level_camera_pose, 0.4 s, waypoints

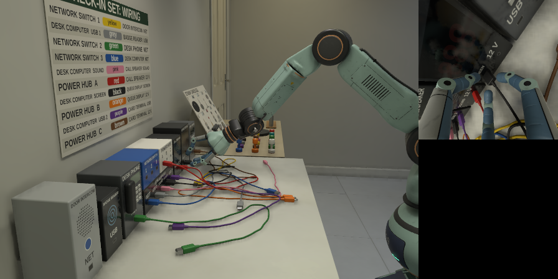R -63 338 1183, -81 56 15, 55 83 -10, 35, tips 0 -25 147, 22 13 147, -22 13 147. Base. Camera 381, 0 22 98, 100 1 0
R484585546419556515555583490035t500500500i500500500m500500500 B500500500

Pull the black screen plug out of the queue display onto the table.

R482587546417554515553584490035t500501500
